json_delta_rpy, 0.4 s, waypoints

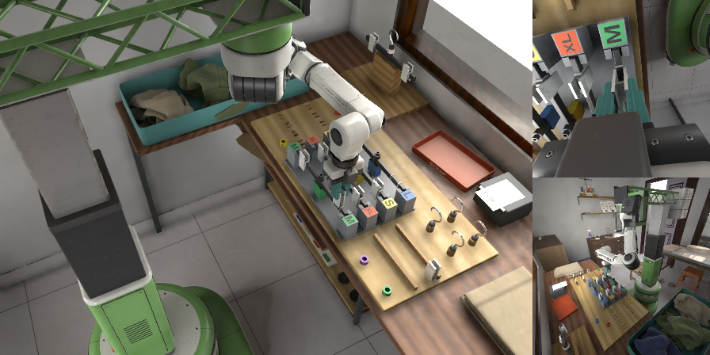R 532 -68 140, 0 -1 -100, -100 -1 0, 18. Base. Camera -27 -802 1223, 28 60 -75, 90 -44 -2

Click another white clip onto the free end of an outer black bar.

{"arm": {"position": {"x": 0.1, "y": -0.2, "z": -31.1}, "rotation": {"roll": 0.0, "pitch": -0.1, "yaw": 0.0}, "grip": 0.00}, "base": {"forward": 0.1, "left": -0.1, "turn_left": 0.0}}
